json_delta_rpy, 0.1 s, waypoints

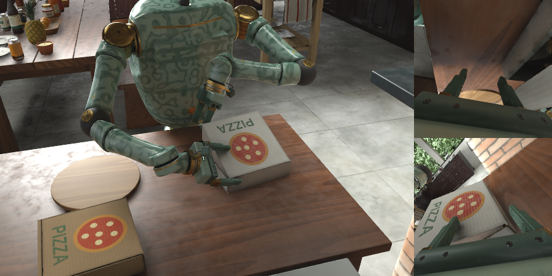R 572 -58 78, -1 93 -36, 89 -15 -42, 105. L 311 -46 83, 10 -48 -87, 99 1 11, 65. Base. Camera 1359 -466 718, -78 33 -53, 41 91 -3

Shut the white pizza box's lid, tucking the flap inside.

{"right": {"position": {"x": -3.3, "y": -0.1, "z": -1.4}, "rotation": {"roll": 0.0, "pitch": -0.8, "yaw": 0.6}}, "left": {"position": {"x": 19.7, "y": 0.6, "z": -9.4}, "rotation": {"roll": -0.4, "pitch": -4.1, "yaw": -0.3}}, "base": {"forward": -0.1, "left": 0.2, "turn_left": 0.0}}
